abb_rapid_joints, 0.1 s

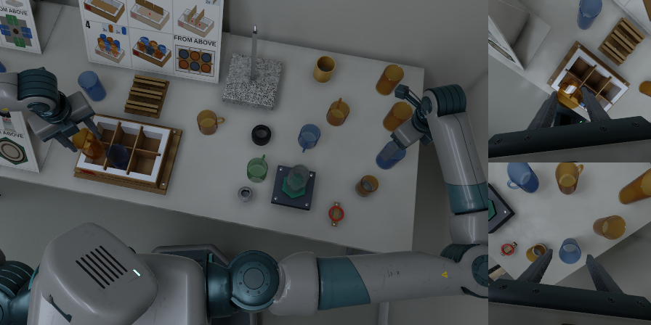R joints 86 94 -77 102 92 -99 -23, 408 -659 118, 0 0 -100, 51 -86 0, 82. L joints 121 40 -109 128 -71 77 -67, 454 163 162, 0 0 -100, 51 -86 0, 57. Torso joints 602. Base. Camera 35 -215 1150, 32 -3 -95, -6 -100 1
T_ROB_R: MoveAbsJ [86.3,94.1,-77.0,101.6,91.9,-99.1,-22.8], vmax, fine, tool0;
T_ROB_R: g_MoveTo 82.0;
T_ROB_L: MoveAbsJ [120.5,39.6,-109.0,128.2,-70.9,77.0,-67.1], vmax, fine, tool0;
T_ROB_L: g_MoveTo 57.0;
Set_torso [602.4];
Set_base [0.0,0.0,0.0];

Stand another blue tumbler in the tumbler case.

T_ROB_R: MoveAbsJ [85.0,94.4,-78.5,101.9,91.4,-96.2,-22.9], vmax, fine, tool0;
T_ROB_L: MoveAbsJ [117.4,39.4,-111.6,129.8,-75.9,74.0,-65.2], vmax, fine, tool0;
T_ROB_L: g_MoveTo 47.0;
